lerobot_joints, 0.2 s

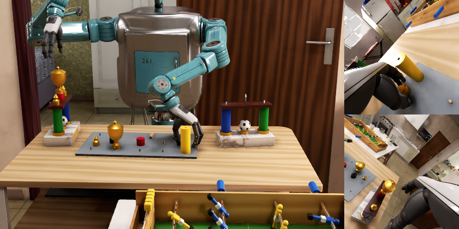R joints 86 70 -42 122 77 -98 44, 462 -329 317, 0 0 -100, 100 0 0, 96, tips 15 -12 123, 21 106 124, 4 106 125. L joints 90 13 -104 60 64 -98 135, 596 204 26, 0 0 -100, -10 -100 0, 40, tips 15 -20 124, 24 -74 125, 6 -74 126. Torso joints 264. Base. Camera 2275 473 617, -94 -18 -27, -19 98 -1
{"right_j1.pos": 86.1, "right_j2.pos": 69.6, "right_j3.pos": -41.9, "right_j4.pos": 121.7, "right_j5.pos": 76.6, "right_j6.pos": -97.9, "right_j7.pos": 44.1, "right_grip.pos": 100, "right_thumb_x.pos": 15.0, "right_thumb_y.pos": -12.0, "right_thumb_z.pos": 123.1, "right_index_x.pos": 21.2, "right_index_y.pos": 105.6, "right_index_z.pos": 124.3, "right_middle_x.pos": 4.0, "right_middle_y.pos": 106.3, "right_middle_z.pos": 125.3, "left_j1.pos": 90.2, "left_j2.pos": 12.7, "left_j3.pos": -103.8, "left_j4.pos": 59.8, "left_j5.pos": 63.6, "left_j6.pos": -98.0, "left_j7.pos": 134.9, "left_grip.pos": 41, "left_thumb_x.pos": 15.4, "left_thumb_y.pos": -19.8, "left_thumb_z.pos": 124.1, "left_index_x.pos": 23.7, "left_index_y.pos": -74.1, "left_index_z.pos": 125.0, "left_middle_x.pos": 6.2, "left_middle_y.pos": -74.4, "left_middle_z.pos": 125.5, "t1.pos": 264.4, "forward.pos": 0.0, "left.pos": 0.0, "turn_left.pos": 0.0}

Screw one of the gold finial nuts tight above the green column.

{"right_j1.pos": 86.1, "right_j2.pos": 69.6, "right_j3.pos": -41.9, "right_j4.pos": 121.7, "right_j5.pos": 76.6, "right_j6.pos": -97.9, "right_j7.pos": 44.1, "right_grip.pos": 100, "right_thumb_x.pos": 15.0, "right_thumb_y.pos": -12.0, "right_thumb_z.pos": 123.1, "right_index_x.pos": 21.2, "right_index_y.pos": 105.6, "right_index_z.pos": 124.3, "right_middle_x.pos": 4.0, "right_middle_y.pos": 106.3, "right_middle_z.pos": 125.3, "left_j1.pos": 89.9, "left_j2.pos": 12.6, "left_j3.pos": -103.8, "left_j4.pos": 59.7, "left_j5.pos": 63.4, "left_j6.pos": -97.8, "left_j7.pos": 135.0, "left_grip.pos": 41, "left_thumb_x.pos": 15.5, "left_thumb_y.pos": -19.4, "left_thumb_z.pos": 124.2, "left_index_x.pos": 23.7, "left_index_y.pos": -74.4, "left_index_z.pos": 124.9, "left_middle_x.pos": 6.1, "left_middle_y.pos": -74.0, "left_middle_z.pos": 125.7, "t1.pos": 264.5, "forward.pos": 0.0, "left.pos": 0.0, "turn_left.pos": 0.0}
